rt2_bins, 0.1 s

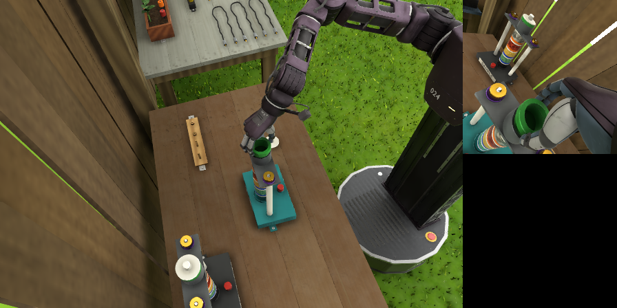R 622 -110 339, 0 0 -100, 99 13 0, 52, tips 13 6 105, 21 70 105, 5 70 105, -8 35 47, -18 35 43. Base. Camera 826 369 1099, -13 -54 -83, -91 39 -10

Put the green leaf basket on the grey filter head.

0 127 128 126 128 128 128 137 128 128 128 128 128 128 128 128 128 128 128 128 128 128 128 128 128 128
